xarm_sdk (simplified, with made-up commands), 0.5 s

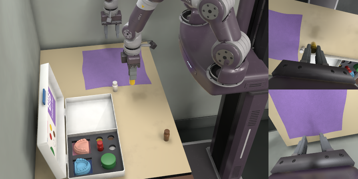R 397 -399 111, 1 0 -100, 100 -2 1, 44. L 348 -63 126, 0 -1 -100, 0 100 -1, 20. Base. Camera 530 1082 1088, -12 -73 -67, -99 16 0
right.set_servo_cartesian([397.3, -399.4, 110.9, 179.6, 0.1, 88.7])
right.set_gripper_position(394)
left.set_servo_cartesian([348.2, -63.0, 126.0, -179.6, -0.2, 180.0])
left.set_gripper_position(179)
base.move(0.0, 0.0, 0.0)

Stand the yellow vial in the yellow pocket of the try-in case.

right.set_servo_cartesian([397.1, -399.5, 110.9, 179.6, 0.2, 88.7])
left.set_servo_cartesian([418.7, 35.8, 125.5, -180.2, 0.0, 180.0])
left.set_gripper_position(143)
base.move(-0.1, 0.2, 0.0)
